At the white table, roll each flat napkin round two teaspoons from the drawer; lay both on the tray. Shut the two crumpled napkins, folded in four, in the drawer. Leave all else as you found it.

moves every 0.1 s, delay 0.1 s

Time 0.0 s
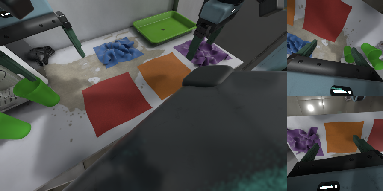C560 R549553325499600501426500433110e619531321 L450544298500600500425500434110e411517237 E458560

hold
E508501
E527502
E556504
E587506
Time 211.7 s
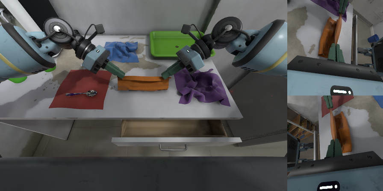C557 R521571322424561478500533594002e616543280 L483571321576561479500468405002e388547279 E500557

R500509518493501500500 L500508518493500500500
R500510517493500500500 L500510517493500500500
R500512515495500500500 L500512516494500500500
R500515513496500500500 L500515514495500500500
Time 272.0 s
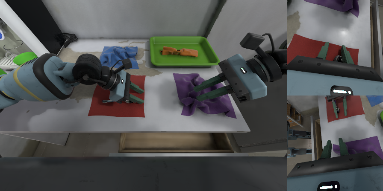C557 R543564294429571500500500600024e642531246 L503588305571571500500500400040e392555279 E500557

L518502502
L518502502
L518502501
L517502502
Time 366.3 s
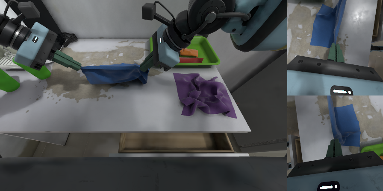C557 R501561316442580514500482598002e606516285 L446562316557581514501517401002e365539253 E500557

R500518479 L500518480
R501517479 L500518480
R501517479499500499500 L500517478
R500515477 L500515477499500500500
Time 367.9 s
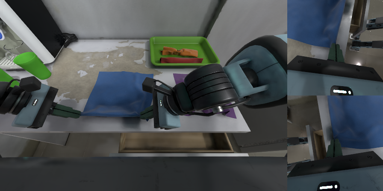C557 R501582282443582507500491600002e608523285 L446582282557582507500509400002e357537228 E500557

hold
hold
R501498499499500500500 L500498498
R501497497 L500497496499500500500
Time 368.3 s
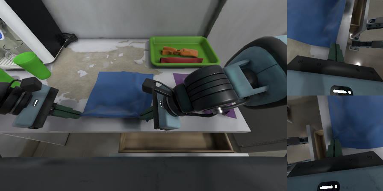C557 R501581282443582507500492600002e608523285 L447581282557582507500509400002e357537227 E500557

R500495495498500500500 L500495494497500500500
R500493492496499499500 L499493492496500500500
R500490489495499499500 L499491489495500500500
R500489488494500500500 L500489487495500499500
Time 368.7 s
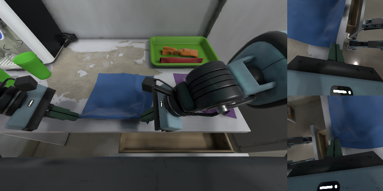C557 R501578278443582502499497600002e608521285 L446578278557582503501503400002e357536226 E500557

R501487488494500500500 L500487487494500499500
R501485488494500500500 L500485488494500500500
R500484489494500500500e502491497 L500484489494500500500e500498500
R500483491494499500500e501491497 L500483491494500500500
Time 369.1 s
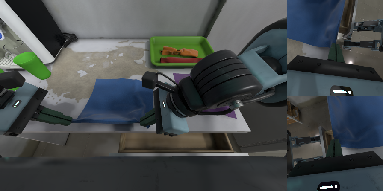C557 R501572273443582495500506600002e608518284 L447572273558582496501494400002e356535225 E500557

R500482493494500500500e502493497 L500482493494500500500
R500482494495500500500e503493497 L500482494495500500500
R501483496496500500500 L500483496496500500500
R500483498497500500500 L500483498497500500500
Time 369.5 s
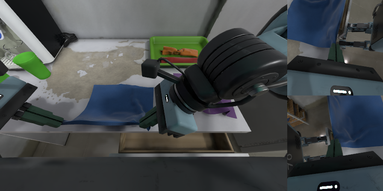C557 R501563270443581489499513599002e609514282 L446563270558581490501487401002e357534227 E500557

R500486500 L500485499498500500500
R500489500499500500500 L500488500
R500491501499500500500 L500492501499500500500
R500494501 L500495501
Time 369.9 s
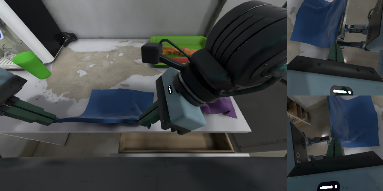C557 R501558270443581487499515599002e609513282 L446558270558581488501485401002e357534229 E500557

hold
hold
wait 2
R500501502 L500500502
R501501504499500500500 L500501504499500500500
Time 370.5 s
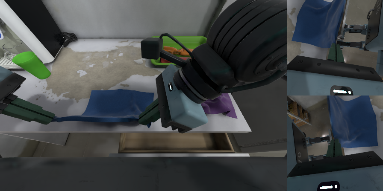C557 R501557271443581487499516599002e609513282 L447557270558581488501485401002e357534230 E500557

R501501507 L501502507498501500500
R502502510498500500500 L501502510498501500500
R502503512497500500500 L501503512498500501500
R502504513 L502504514498500501500
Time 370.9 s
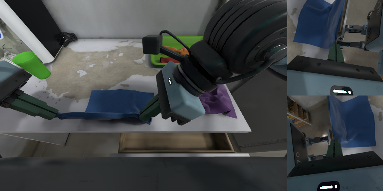C557 R502558275443580484499519598002e610516282 L447558274558580485500482402002e358535235 E500557

R502506515498501500500 L502506516497500500500
R502508515497501501500 L502507516497500499500
R502508515496500501500e501509501 L502508516497500499500
R502508515497500500500 L502508516497500500500
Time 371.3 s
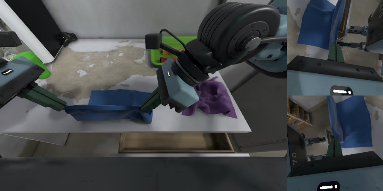C557 R502562281442579481499523597002e611520283 L448561281558579481500477403002e360538242 E500557

R502508516497500500500 L502509517497500500500
R502509515497500501500 L502509516497499500500
R502509515498500501500 L502509516498499500500
R502509514498501501500 L501509516498500499500
